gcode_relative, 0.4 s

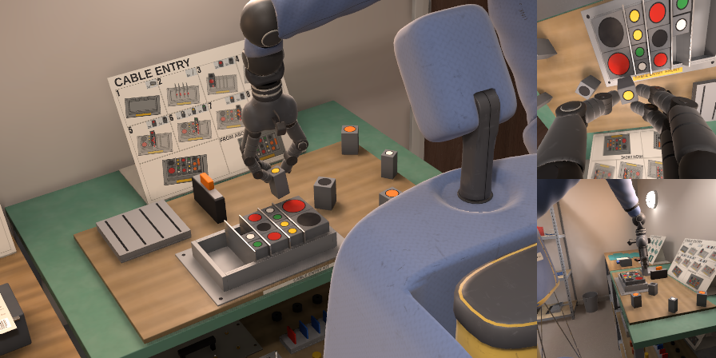R 740 -40 1034, 8 -7 -99, 22 98 -5, 20, tips 0 -21 176, 15 24 178, -15 18 177. Camera -682 598 1972, 78 -34 -53, -44 -90 -7

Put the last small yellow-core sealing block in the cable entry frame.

G91 G1 X-41.8 Y78.0 Z-0.2 A-2.0 B-0.2 C-0.1 S6.2
M100 (thumb) 0.0 -3.4 1.5
M100 (index) 0.0 2.4 0.7
M100 (middle) 0.0 2.3 1.1
